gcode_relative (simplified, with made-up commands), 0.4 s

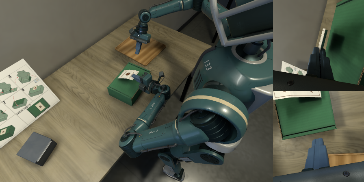R 527 -157 167, 0 37 -93, 100 2 1, 0. L 454 4 143, 96 -20 -20, -20 1 -98, 0. Base. Camera 118 515 863, 31 -49 -81, -86 -51 -2

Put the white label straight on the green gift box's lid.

T1 G91 G1 X3.7 Y64.8 Z-18.4 A-4.7 B0.4 C-0.1 S0.0
T2 G91 G1 X-4.2 Y-7.2 Z-17.4 A0.0 B0.0 C0.0 S0.1
